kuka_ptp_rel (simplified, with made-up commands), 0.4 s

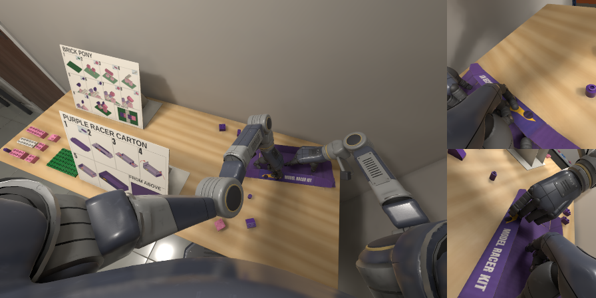R joints 68 49 -86 66 88 -73 -91, 444 -290 791, 1 0 -100, 14 99 0, 70, tips 14 -12 123, 11 103 124, 6 44 73, -10 41 65, -21 39 59. L joints -50 52 49 34 -7 -88 -94, 407 -144 793, -9 16 -98, 46 88 10, 30, tips 15 -15 108, 16 -77 106, 6 -44 74, -10 -40 66, -22 -39 60. Torso joints 632. Base. Camera 98 6 1478, 51 5 -86, 9 -100 0

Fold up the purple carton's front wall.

R: PTP_REL {A1 -0.15, A2 0.04, A3 0.07, A4 -0.19, A5 0.07, A6 -0.02, A7 -0.05}
R: GRIP(66.6)
L: PTP_REL {A1 1.37, A2 0.57, A3 -0.31, A4 -2.94, A5 -0.25, A6 1.59, A7 -0.17}
L: GRIP(31.9)
L: SET_index({index_x -0.9, index_y -1.5, index_z 1.5})
